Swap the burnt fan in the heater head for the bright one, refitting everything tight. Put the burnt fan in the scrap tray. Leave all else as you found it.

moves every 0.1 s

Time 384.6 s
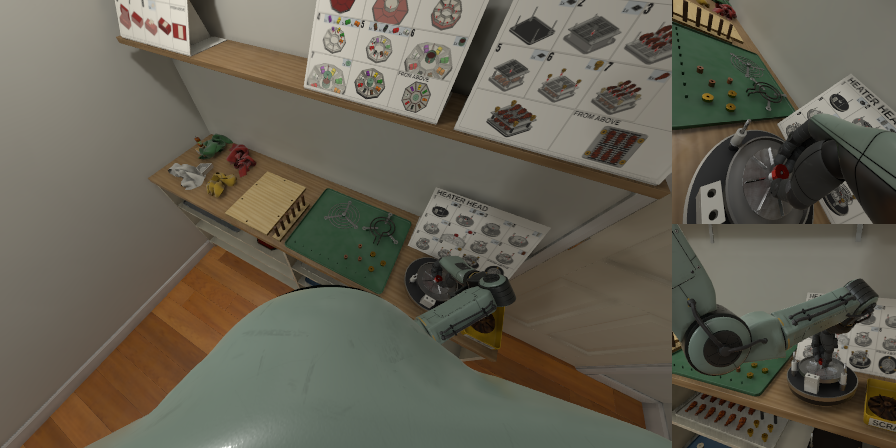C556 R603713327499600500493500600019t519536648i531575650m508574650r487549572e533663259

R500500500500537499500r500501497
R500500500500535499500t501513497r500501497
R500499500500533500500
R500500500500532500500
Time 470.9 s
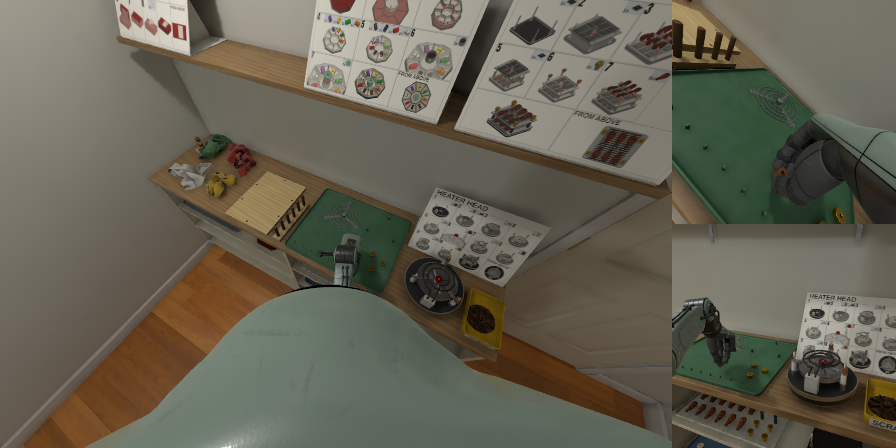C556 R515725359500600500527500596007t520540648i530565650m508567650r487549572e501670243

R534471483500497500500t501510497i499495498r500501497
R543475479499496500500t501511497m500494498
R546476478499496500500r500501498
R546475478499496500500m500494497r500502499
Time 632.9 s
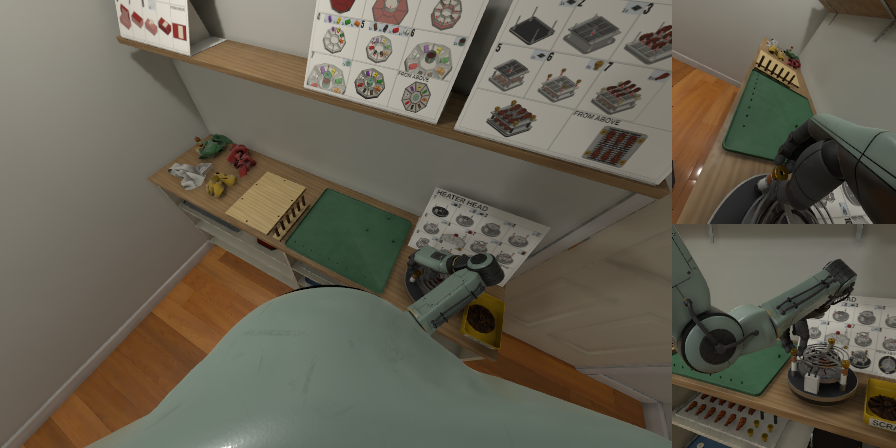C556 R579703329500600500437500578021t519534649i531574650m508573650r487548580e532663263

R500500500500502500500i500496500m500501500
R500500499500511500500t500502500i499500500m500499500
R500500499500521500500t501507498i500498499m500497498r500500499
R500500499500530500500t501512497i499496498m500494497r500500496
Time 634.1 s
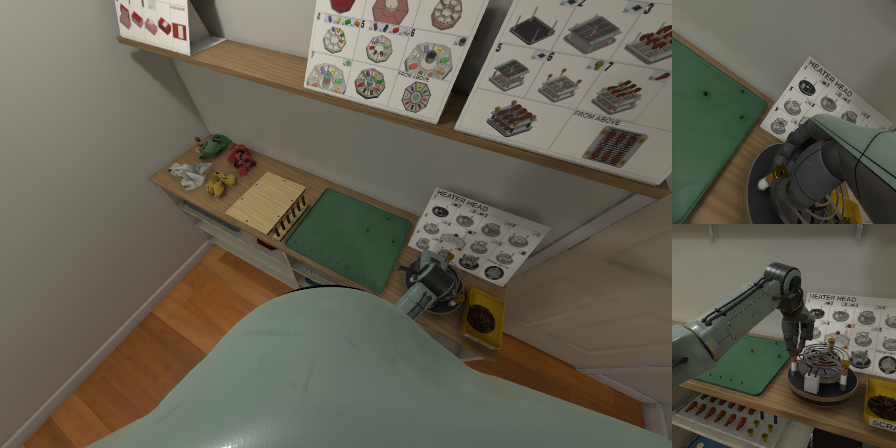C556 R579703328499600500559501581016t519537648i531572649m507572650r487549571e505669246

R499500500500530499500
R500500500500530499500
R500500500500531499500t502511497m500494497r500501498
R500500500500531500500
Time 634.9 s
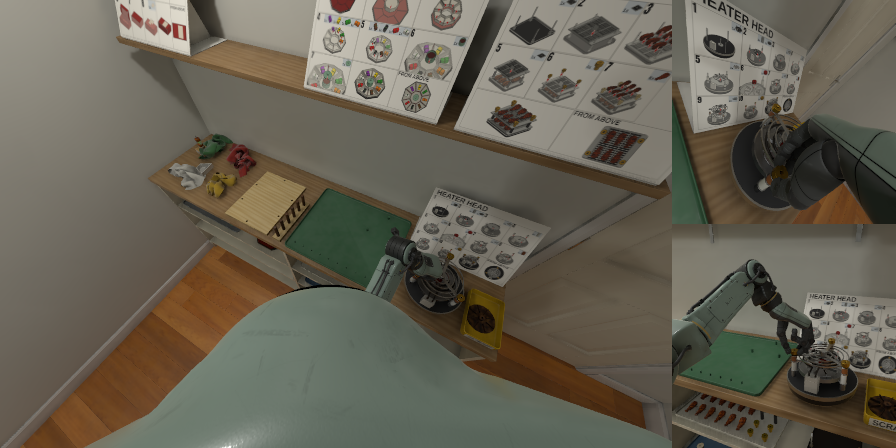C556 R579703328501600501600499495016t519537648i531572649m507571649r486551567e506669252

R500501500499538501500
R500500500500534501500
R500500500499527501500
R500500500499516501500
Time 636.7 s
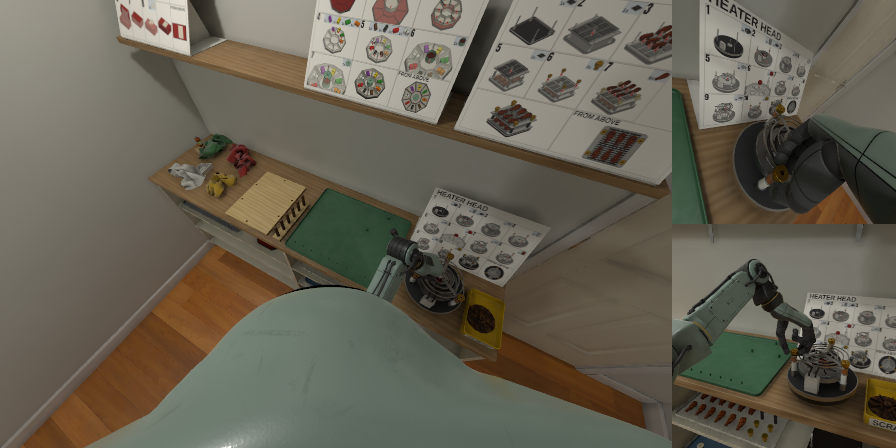C556 R579703329500600499599501515029t519530648i531578649m507579650r487550570e506669250

R500500499501467499500t500501500m501502500r500498508
R500500500501468500500r500500505
R500500500501469500500r500500504
R500500500501470500500
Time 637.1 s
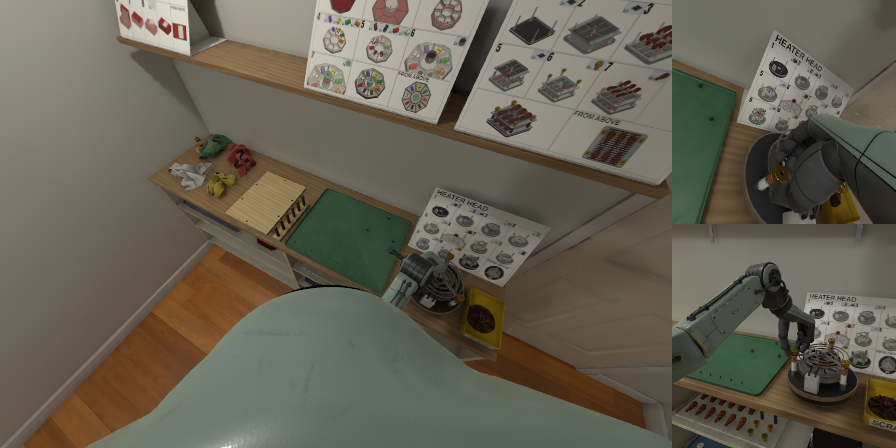C556 R579703329500600500580500561030t519531648i531580649m508581650r487549578e503670245

R500501500501470500500
R500500500500469500500
R500500499500469500500
R501500500500469501500
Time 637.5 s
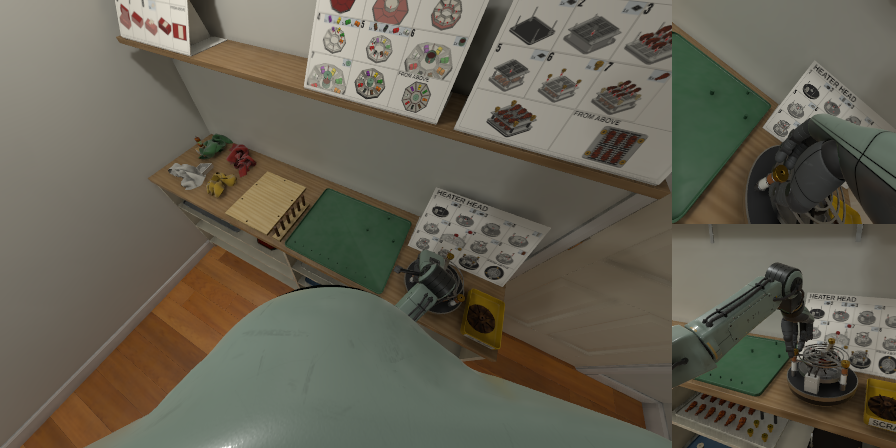C556 R579703328501600500544500590030t519531648i531580649m508581650r487548580e506669247

R501500500500467501500
R500500500500464501500
R500500500500462501500
R501500500500461501500
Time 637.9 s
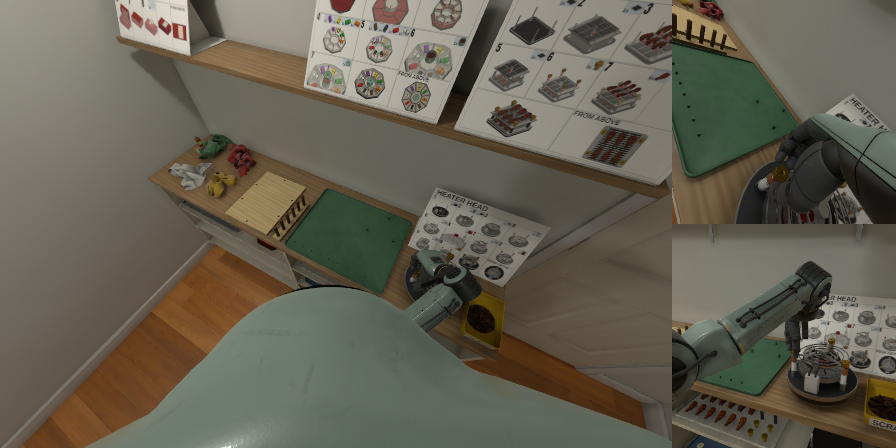C556 R579704329501600500491500600030t519531648i531580649m508581650r487548580e517668253

R501500500499460501500
R500499500499464501500
R500499500499471501500
R499500500499482501500
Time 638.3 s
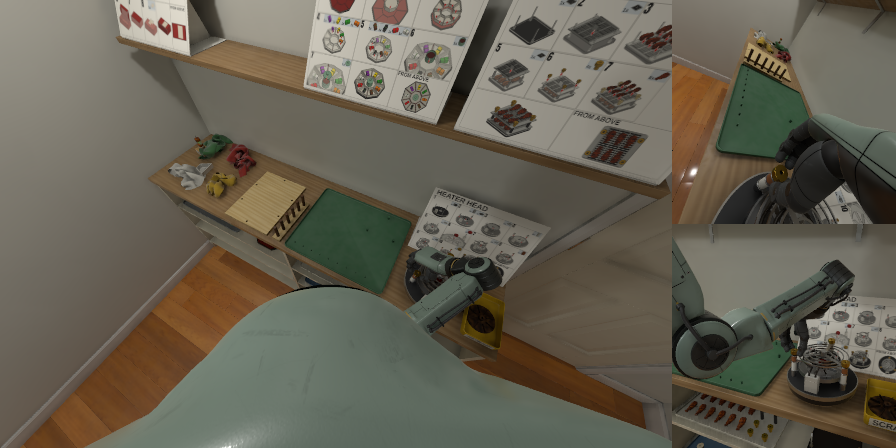C556 R579703328500600501442500581030t519531648i531580649m508581650r487548580e530664261

R499500499499493500500
R499499499500498500500
R500499500
Rt500499500i500502500
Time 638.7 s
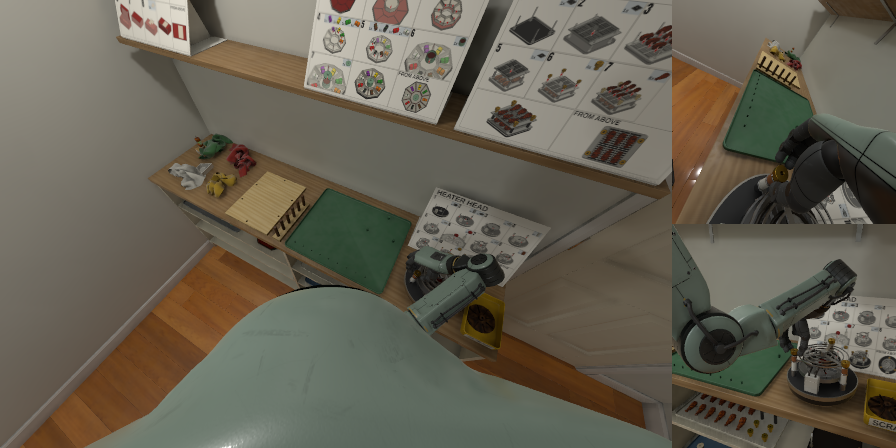C556 R579703328500600501436500577030t519531648i531580649m508581650r487548580e532663263

Rt500503500i500498500m500497500
Rt500504500m500496500
R500500500500501500500m500495500
Rt500504500i500497500m500495500
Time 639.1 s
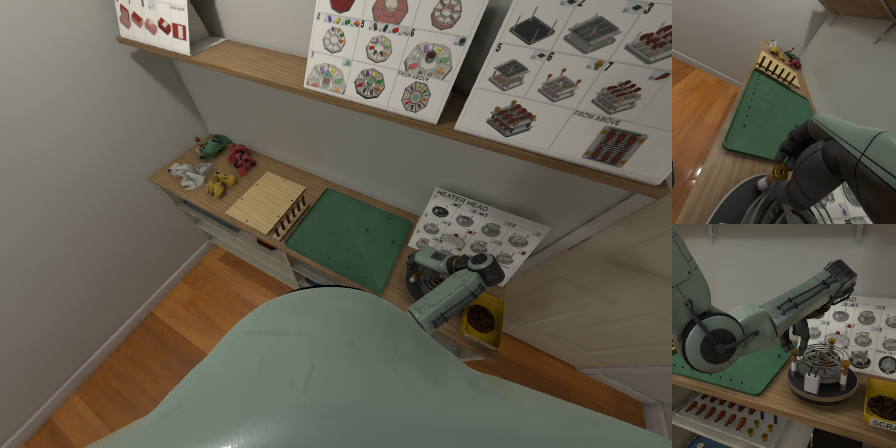C556 R579703328500600500437500577024t519534648i531578649m508577650r487548580e532663262

Rm500495500
Rt500499500i500497500m500495500
R499500500500501500500t500498500i500497501m499500500
Ri500497501m500501500
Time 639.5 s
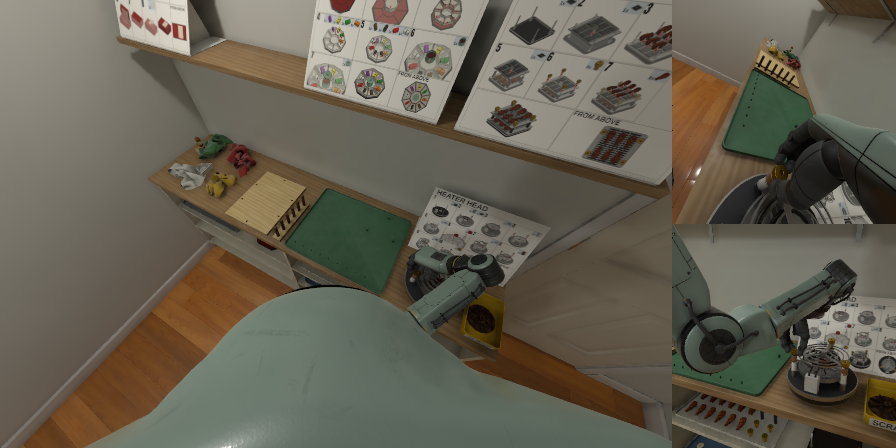C556 R579703328500600501437500578021t519534649i531575650m508573650r487548580e531663262

R500500500499507500500i499496500
R500500500500516500500i499494500
R500500499500526500500t500502500i500498500m500499500
R500500499500535500500t501507499i500497499m500497499r500500499
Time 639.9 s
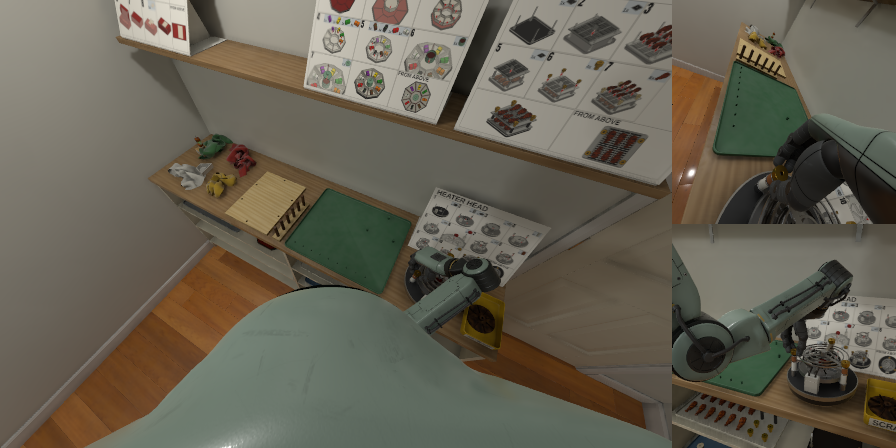C556 R579703328500600500457500590021t519534649i531572651m508575650r487548580e526665259

R500500499500539500500t501511498i499495498m499494498r500500496
R500500500500539499500t501513496i498493497m499493497
R500500500500538499500r500500496
R500500500501536499500t501513497i499492498m500493498r500500497
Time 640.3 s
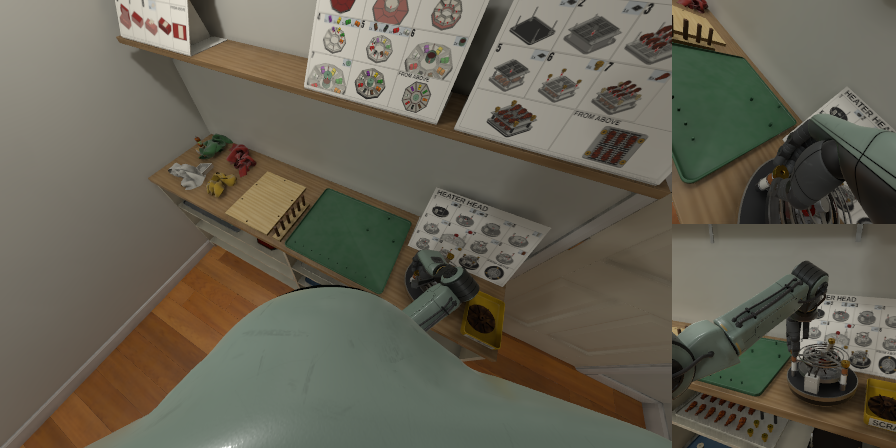C556 R579704328499600499515501599016t519538648i531572650m508573650r487549575e512669251

R500500500501534499500t501512497i499492498r500500497
R500500500500532499500m500493498r500501497
R500500500500530499500m500493497r500501497
R500500500500530499500
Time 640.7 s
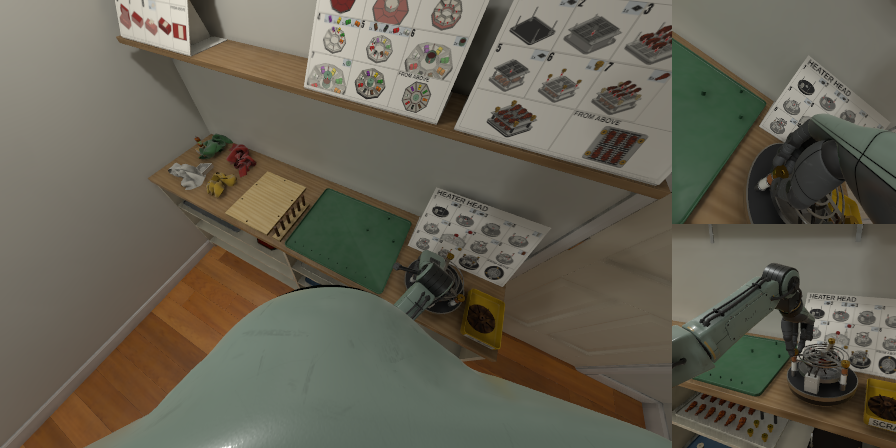C556 R579703328500600500560500580015t519537648i531571650m508572650r487549571e504670245

R500500500500530500500r500501497
R500500500500530500500
R500500500500531500500
R500500500500532500500r500501498
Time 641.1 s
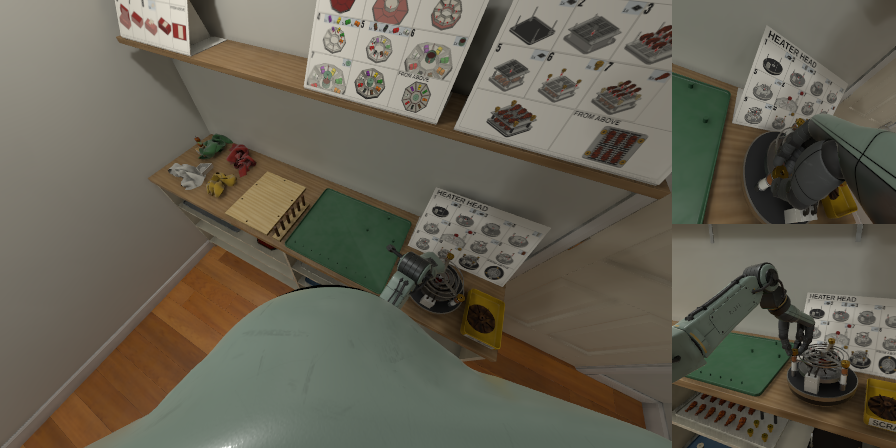C556 R579703329500600500589500545015t519537648i531571650m508572650r487550569e503670245

R500500500500533500500
R500500500499534500500
R500500500499536500500
R500501500500538500500
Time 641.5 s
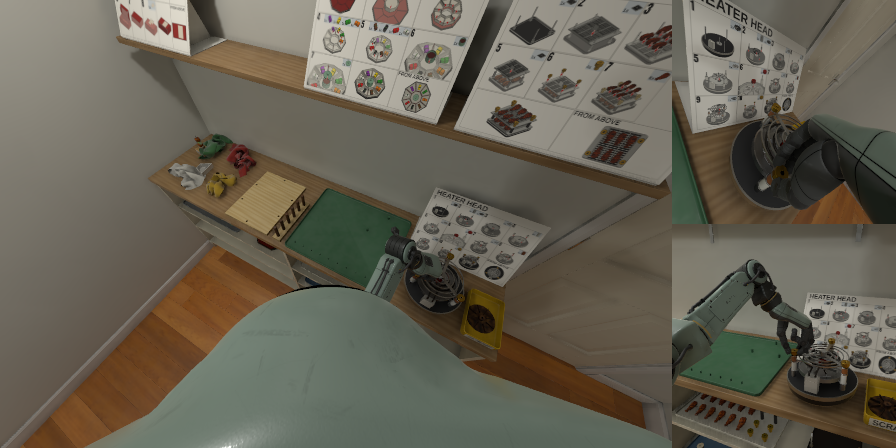C556 R579703328501600500600499494015t519537648i531571650m508572650r486551567e507669254

R500500500500536501500
R500500500499530501500
R500500500499521501500
hold
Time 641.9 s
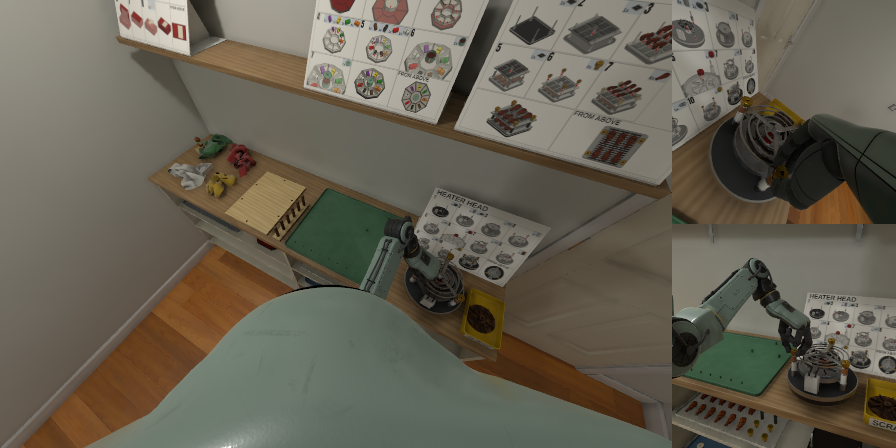C556 R579704328500600500587500450015t519537648i531571650m508572650r486551567e512667265

R500500499500502500500t502511497i498494498m500495498
R500500499500500500500t502509498i498495498m500496498r500501500
hold
Rt501505499i499497499m500497499
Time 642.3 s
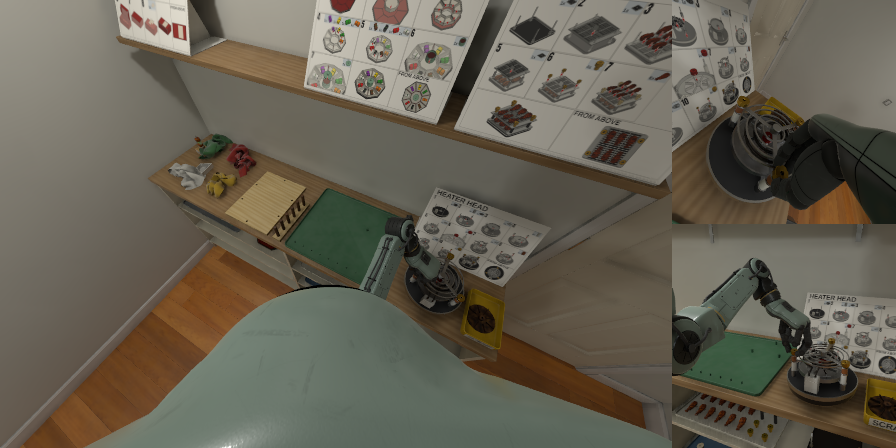C556 R579704328500600500586500449016t519537648i531571650m508572650r486552567e513666266

Rt500501500i500499500m500499500r500499500
R499500500500495500500t499500500i501500500m500501500
R499500500500486500500t500499500i500501500
R500501500500475500500m500501500
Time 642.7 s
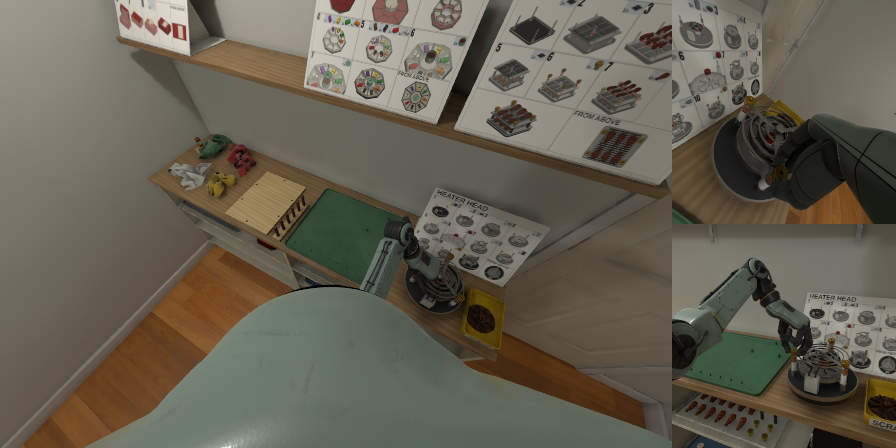C556 R579704328500600500593500462019t519535649i531573650m508574650r486551567e512667263

R500500500500467500500t500499500i500501500m500501500
R500500500500463500500t500496500i500504500m500505500
R500500500501462500500t500493499i500509499m500508499r500498505
R500499500501464500500t500494500i499508499m500507500r500497507
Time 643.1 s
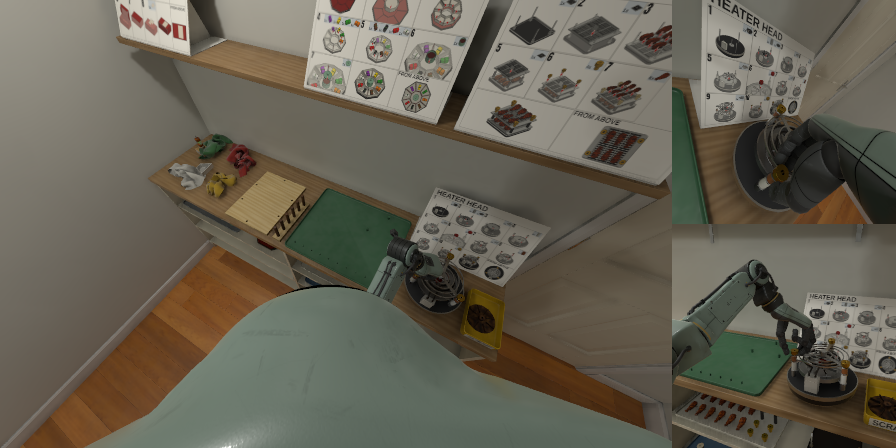C556 R579704329499600499599501517031t519530648i531579650m508580649r487550570e506669251

R500499499501466499500t500498500i499504500m500503500r500497508
R500500500501468499500t500502500r500499507
R500500500501469500500r500500505
R500499500501470500500t500502500r500501503
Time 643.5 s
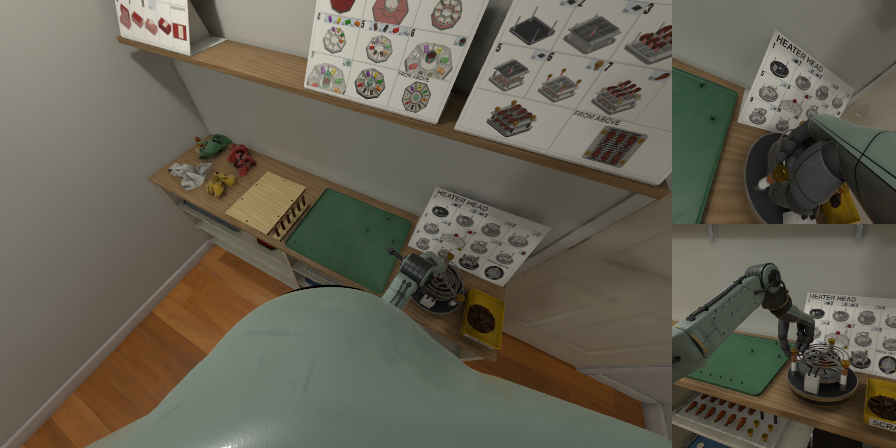C556 R579704329500600499579500561032t519531648i530581650m508581650r487548578e503670245

R500500499501471500500r500501502
R501500500501471500500
R501500500500470501500
R501500500500468501500
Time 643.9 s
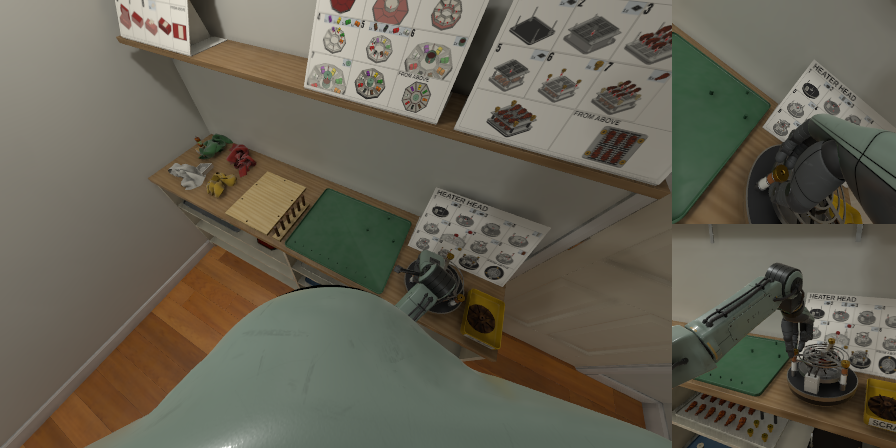C556 R579704328500600500544500590031t519531648i530581650m508581650r487549580e505669246

R501500500500467500500
R500500500500466500500
R500500500500463501500
R500500500500461501500
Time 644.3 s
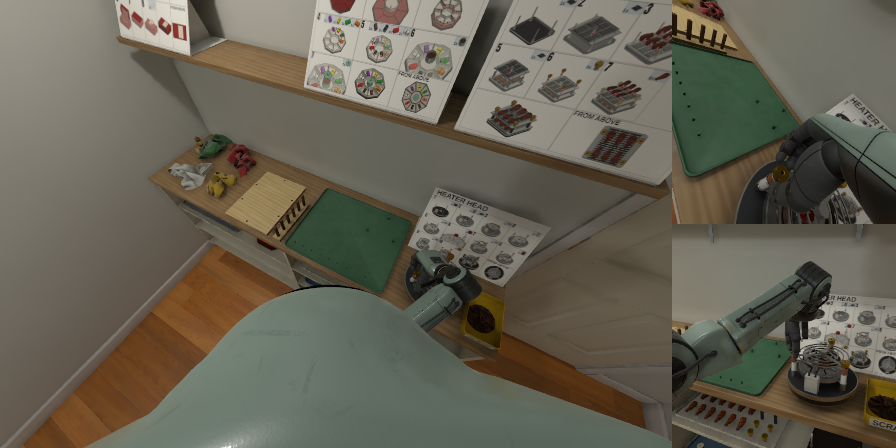C556 R579704329501600501491500600031t519531648i530581650m508581650r487549580e515668252

R501500500500461501500
R501500500499462501500
R500499500499467501500
R500499500499475501500
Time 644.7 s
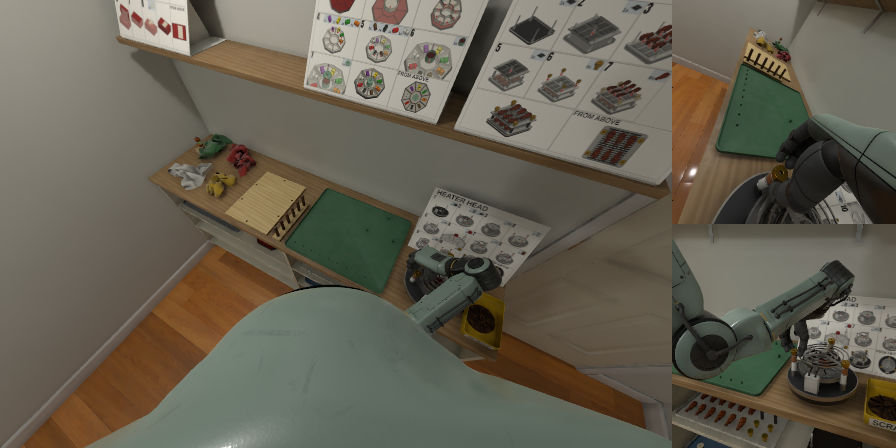C556 R579704328500600501442499582031t519531648i530581650m508581650r487549580e529664260

R500499499499487501500
hold
R499500500
hold
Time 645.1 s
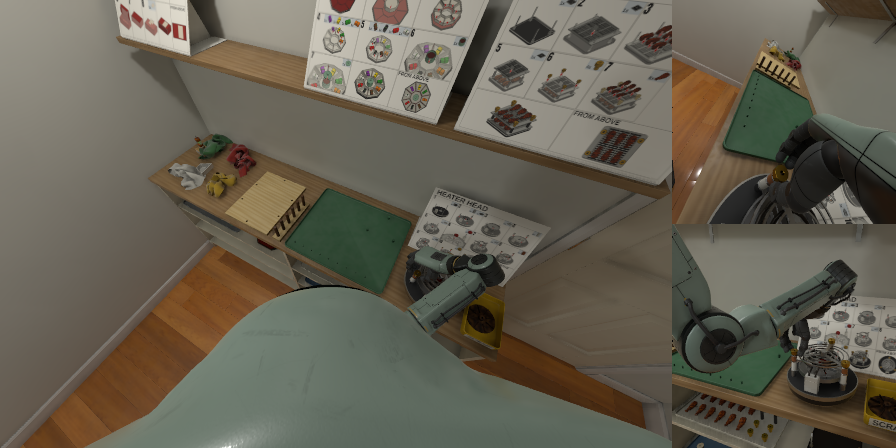C556 R579703329500600500437499577031t519531648i530581650m508581650r487549580e532663263

hold
Ri500499500
Rt500503500i500496500m500497500
Rt500504500i500495500m500495500
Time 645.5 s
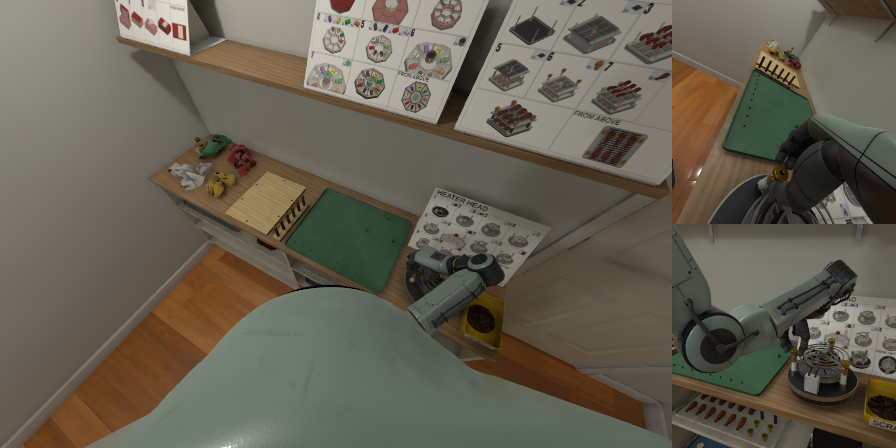C556 R579704328499600500437500577028t519533648i530579650m508580650r487549580e532663262

Rt500504500i500495500
R500500500500501499500t500504500i500494500m500495500
Rt500499500i500494500m500495500
Ri500494500m500495500
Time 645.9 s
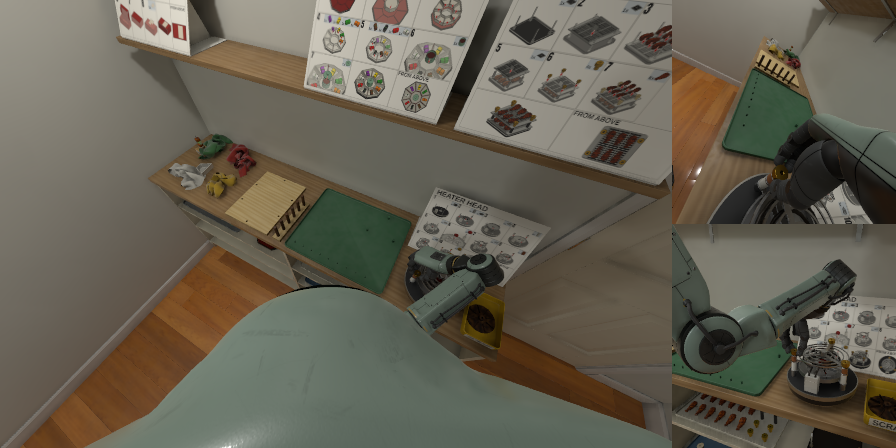C556 R579703329500600500437500578020t519534649i531573651m508574650r487549580e531663262

Ri500500499m500495500
R500500499500502500500t500504499i500497498m500499499
R501500499500511500500t501510498i499495498m500498498r500500497
R501500499500521500500t501514497i499492498m500496497
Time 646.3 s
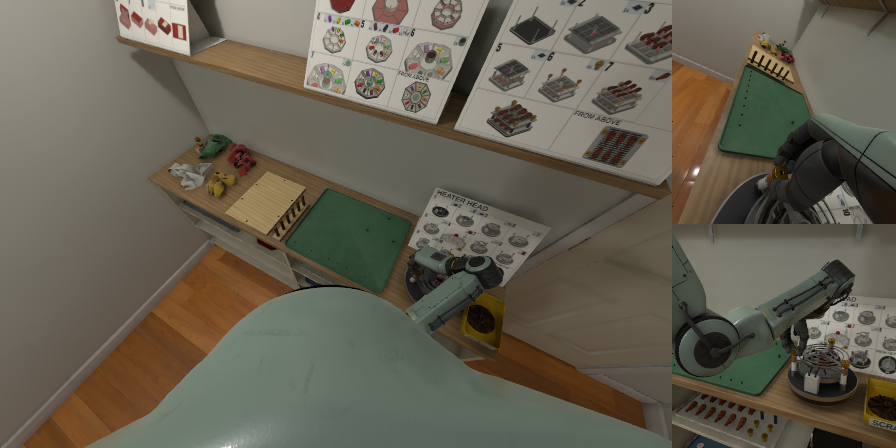C556 R579704328500600500447500585018t519536648i531572650m508573649r487549578e530664261

R500500499500530500500t501509498i499494499r500500496
R499500500500536500500t501509498r500500497
R500500500500539500500t502510498i499493498m499494498r500500497
R500500500500539499500t502512497m499493497r500500497
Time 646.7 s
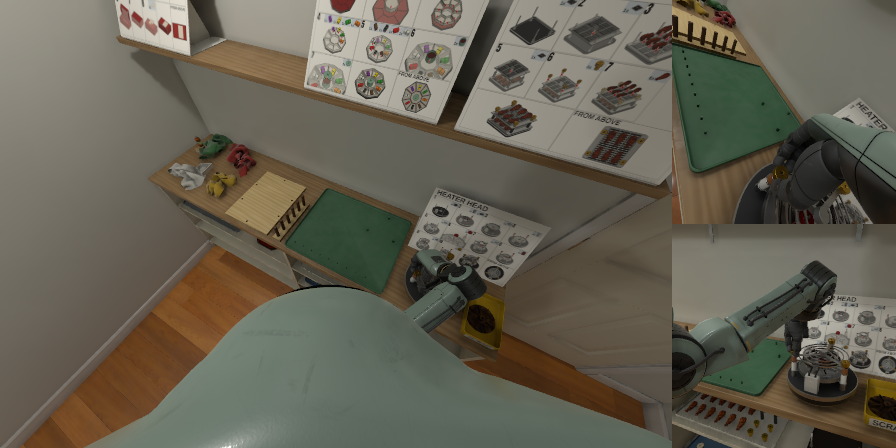C556 R579704329499600499499501600017t519536648i531571650m508573649r487549574e518668254

R500500499501537499500r500501497
R500500499501535499500i498493498r500501497
R500500500500533499500t503512497m500494498r500501497
R500500500500532499500
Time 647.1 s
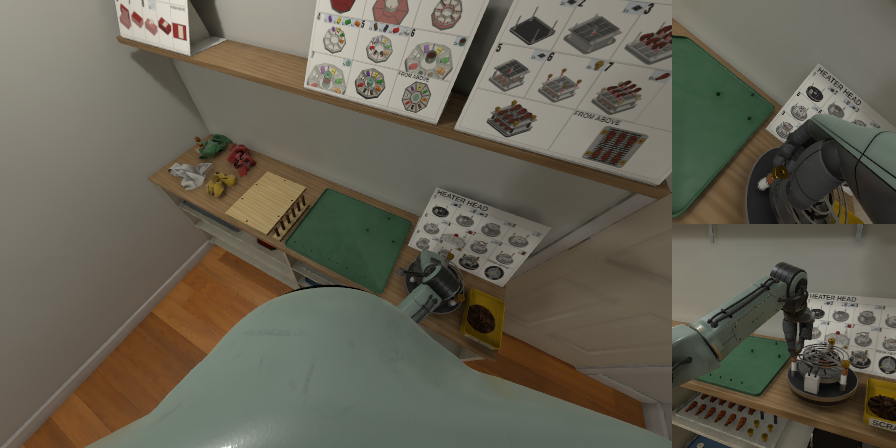C556 R579703328500600500549500587016t519537648i531571650m507572649r487550570e507669247

R500500500500531499500r500501497
R500501500500530500500
R500501500500530500500
R500500500500530500500
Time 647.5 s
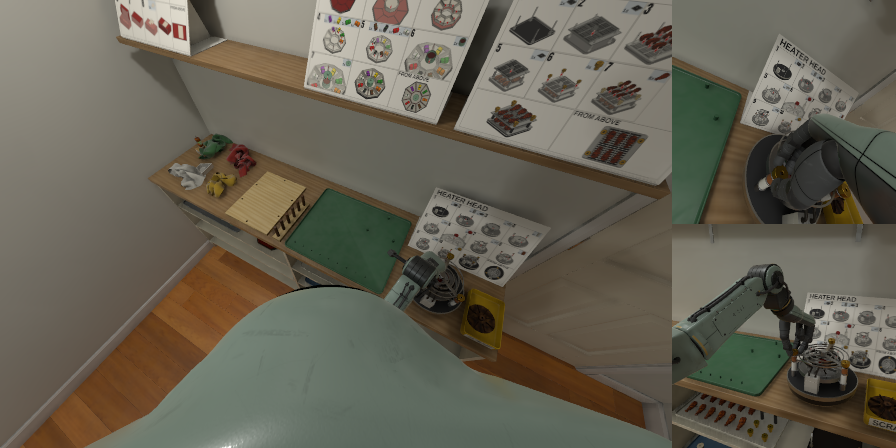C556 R579704329500600500583500556016t519537648i531571650m507572649r487551568e503670245

R500501500500531500500
R500501500499532500500
R499500500499533500500
R500501500500535500500
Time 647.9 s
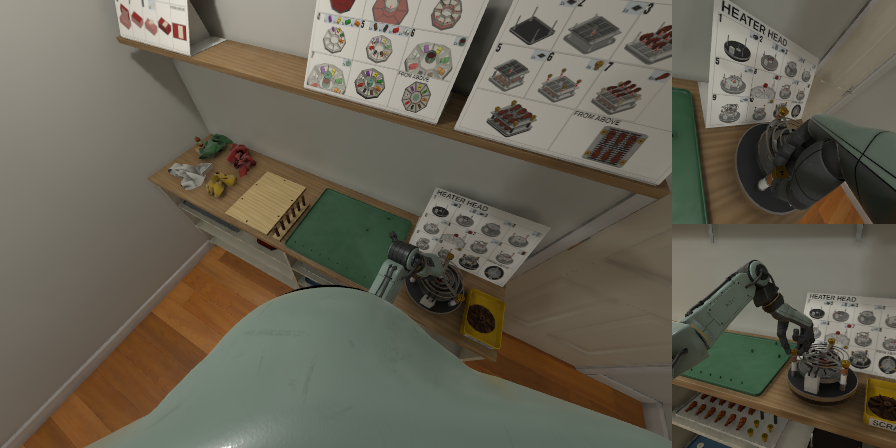C556 R579704328500600500600500509016t519537648i531571650m507572649r487551568e505669249

R500501500500537500500
R500500500499538500500
R500501500499534501500
R500501500499527501500
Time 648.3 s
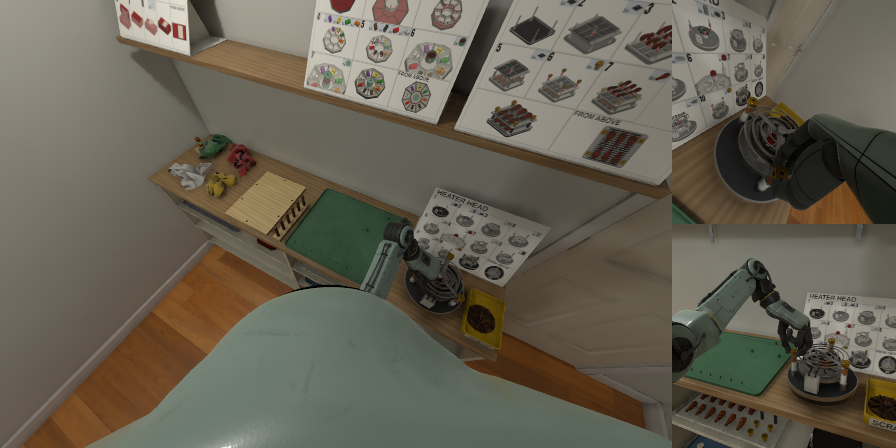C556 R579704328501600500590500457016t519537648i531571650m507572649r487551568e511667261

R500500500499516501500
Rt503512497i498492497m500496499r500501500
R500500500500501500500
hold
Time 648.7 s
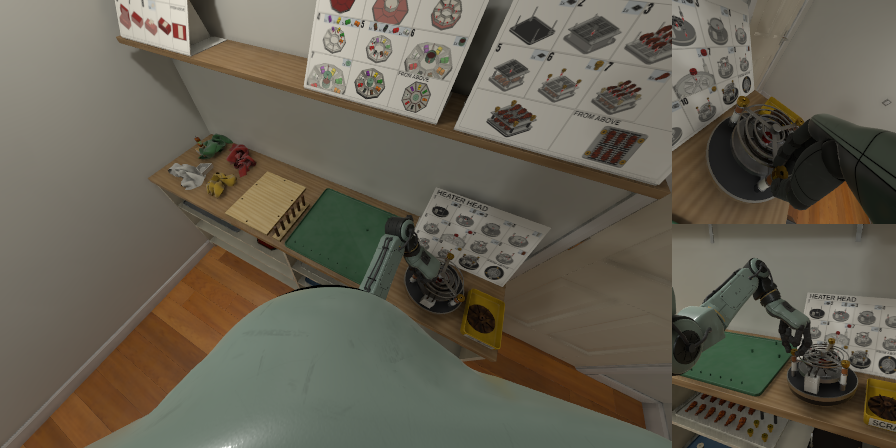C556 R579704328501600500586499449016t519537648i531571650m507572649r486552568e513666266

hold
Rt503510497i499493497
R500501500500498501500t501504499i499497499m500498499
R500501500500489500500t500499500i500501500m500501500
R500500500500479500500
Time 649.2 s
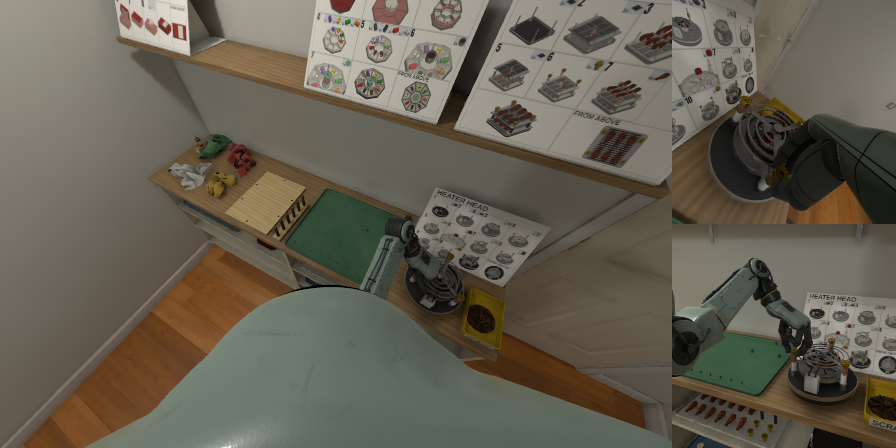C556 R579704328500600500589500455017t519536648i531571650m507572649r486552568e512667264

R499500500500470500500i500501500m500501500
R499501500501464500500t500499500i500501500m500501500
R500500499501462500500t500498500i500502500m500502500
R500499499501463500500t500494500i499506500m500508500r500499502
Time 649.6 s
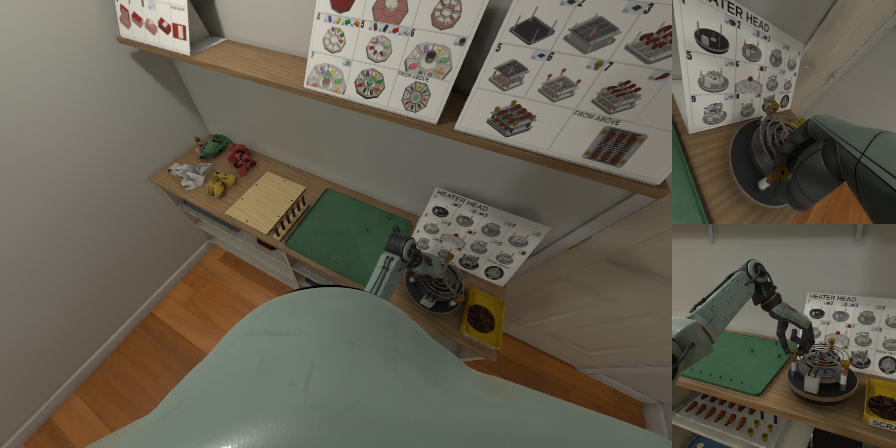C556 R579704328499600499600501504021t519534648i531575650m507574650r486552568e507669252

R500500500501465499500t500495500i499508499r500498506
R500500500501467499500t500498500m501505500r500499506
R500500500501468500500t500501500i500502500m501501500r500499507
R500499500501469500500r500499506
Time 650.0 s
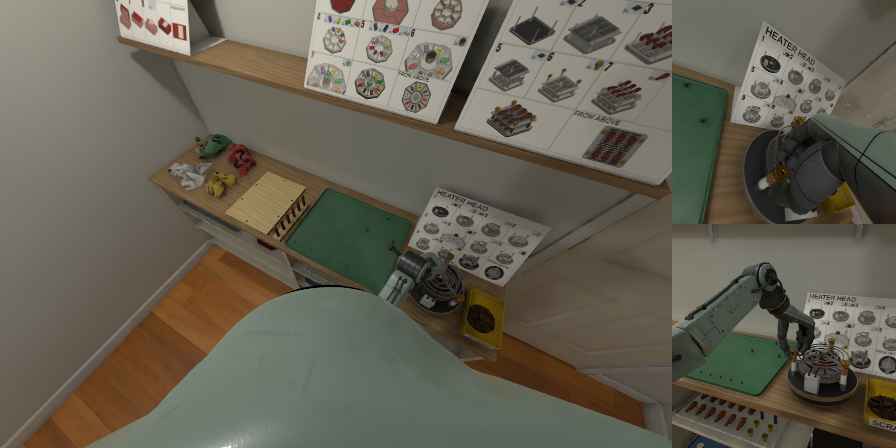C556 R579704328500600499585501552032t519530648i530582650m508581650r487550574e503670245

R500499500501470500500r500498505
R500500500501471500500
R501500500500470500500
R501500500500469500500
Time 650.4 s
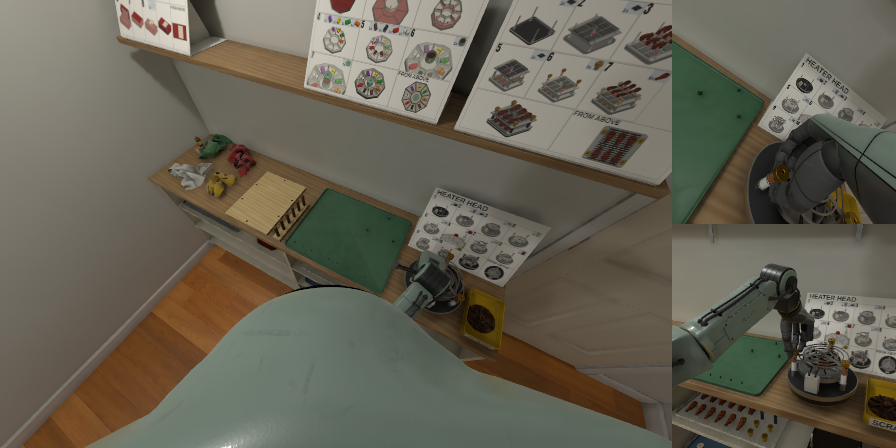C556 R579704328500600500553500585031t519531648i530581650m508581650r487548579e505670246

R501499500501468500500
R500500500500467500500
R500500500500465501500
R500500500500462501500
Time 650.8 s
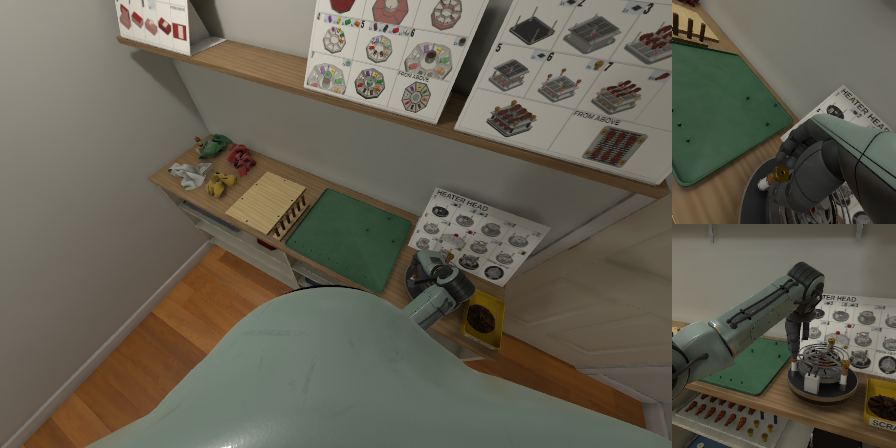C556 R579704329501600500505500600031t519531648i530581650m508581650r487548579e514669251

R501500500500460501500
R501500500499460501500
R501499500499465500500
R500499500499472500500
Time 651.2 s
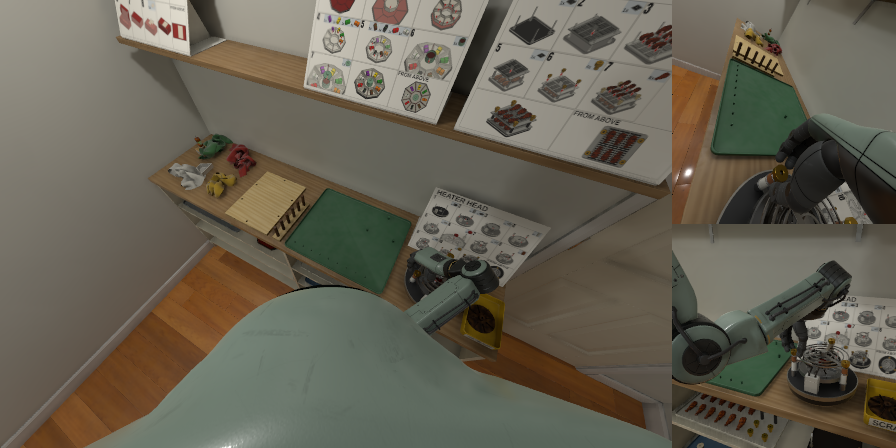C556 R579704328501600501449500586031t519531648i530581650m508581650r487548579e527665260

R499499500499483501500
hold
hold
R500500500500500500500
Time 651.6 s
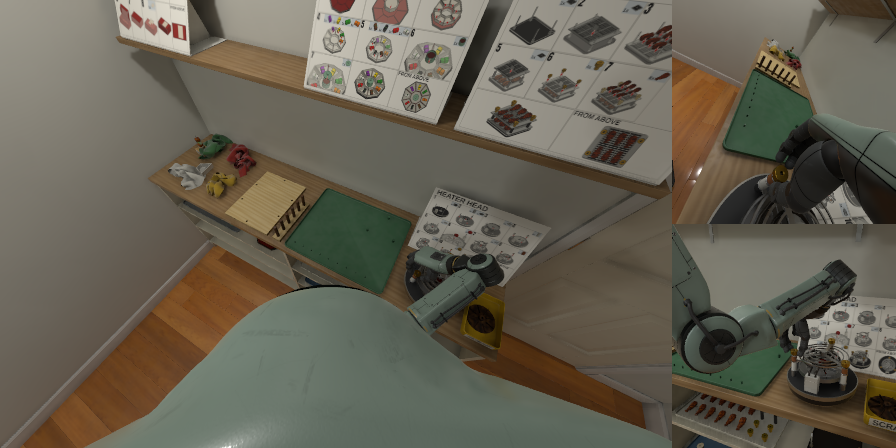C556 R579704328500600500437500577031t519531648i530581650m508581650r487548579e532663262

hold
Ri500499500
Rt500504500i500496500m500496500
Ri500495500
Rt500504500i500495500m500495500
